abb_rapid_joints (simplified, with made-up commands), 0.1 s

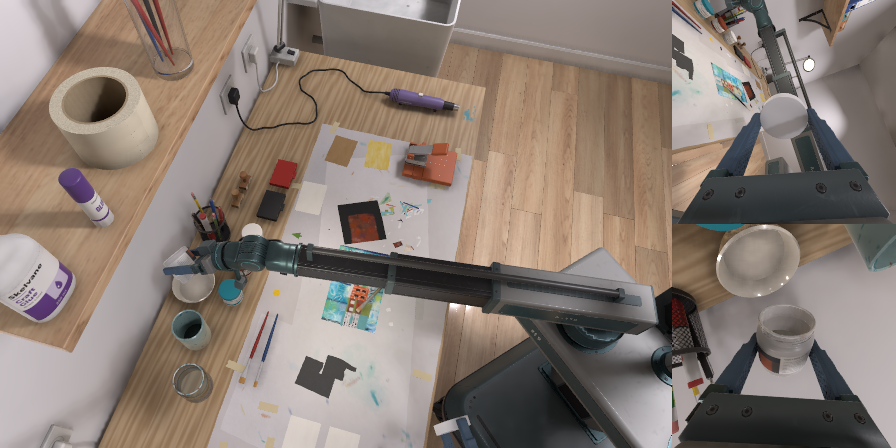R joints 39 196 179 0 -30 30, 815 -786 128, 67 -54 -50, 74 51 44, 66. L joints -9 59 43 90 -96 165, 486 -141 248, -26 -97 0, -25 7 97, 66. Torso joints 520. Camera 741 -158 1252, -25 -41 -88, -87 50 1
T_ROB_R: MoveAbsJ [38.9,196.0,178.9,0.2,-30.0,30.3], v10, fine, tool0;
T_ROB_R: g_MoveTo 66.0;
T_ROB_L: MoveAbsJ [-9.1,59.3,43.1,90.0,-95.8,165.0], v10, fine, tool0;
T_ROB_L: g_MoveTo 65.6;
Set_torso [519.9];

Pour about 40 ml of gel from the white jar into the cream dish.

T_ROB_R: MoveAbsJ [38.8,195.6,178.6,0.2,-29.8,27.5], v20, fine, tool0;
T_ROB_R: g_MoveTo 56.2;
T_ROB_L: g_MoveTo 55.6;
